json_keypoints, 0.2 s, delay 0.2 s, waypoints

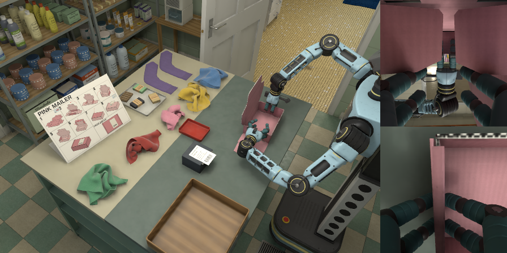R 482 -104 36, 0 0 -100, -5 100 0, 3, tips 18 -13 127, 19 6 125, -19 6 125, -19 -13 128. L 468 97 89, 2 -99 -15, 100 2 1, 38, tips 18 27 131, 19 -28 130, -19 -31 131, -19 31 131. Base. Camera 211 1220 1233, 36 -58 -73, -84 -54 1
{"right": {"points": [482.1, -103.1, 156.5, 482.8, -114.9, 36.5, 481.8, -92.2, 36.4], "thumb": [18.5, -13.2, 126.7], "index": [18.6, 5.7, 124.6], "middle": [-18.6, 5.7, 124.6], "ring": [-18.6, -13.1, 127.7]}, "left": {"points": [465.1, 216.0, 106.7, 497.2, 98.0, 89.5, 438.8, 96.6, 89.0], "thumb": [17.9, 27.1, 130.7], "index": [18.6, -27.5, 130.4], "middle": [-18.6, -31.1, 130.7], "ring": [-18.6, 30.8, 130.9]}, "base": [0.0, 0.0, 0.000]}

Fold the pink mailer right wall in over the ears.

{"right": {"points": [484.7, -117.1, 155.6, 484.3, -117.7, 35.2, 483.4, -97.8, 36.8], "thumb": [18.4, -0.4, 120.7], "index": [18.6, -9.4, 116.5], "middle": [-18.6, -10.4, 115.8], "ring": [-18.6, 13.9, 111.7]}, "left": {"points": [465.0, 217.4, 97.5, 500.5, 99.3, 81.0, 434.6, 97.9, 80.7], "thumb": [18.2, 30.7, 130.9], "index": [18.6, -31.2, 130.9], "middle": [-18.6, -30.8, 130.8], "ring": [-18.6, 30.7, 131.0]}, "base": [-0.5, -0.1, 0.000]}
